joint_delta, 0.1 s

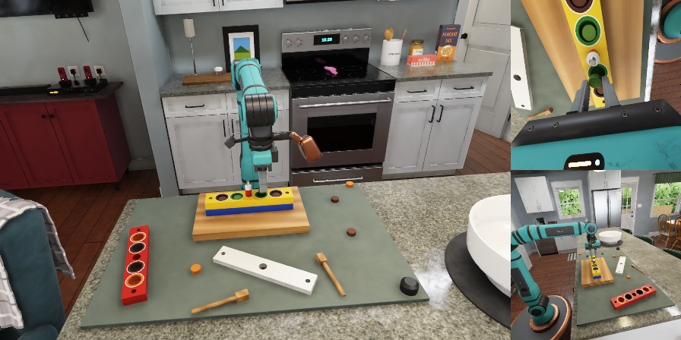R joints -20 -6 97 0 88 -88, 567 183 119, 0 1 -100, -95 -30 0, 23. Base. Camera 1345 391 610, -84 -25 -48, -25 97 -5

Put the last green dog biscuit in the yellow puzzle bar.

R504495523498484496499 B500500500
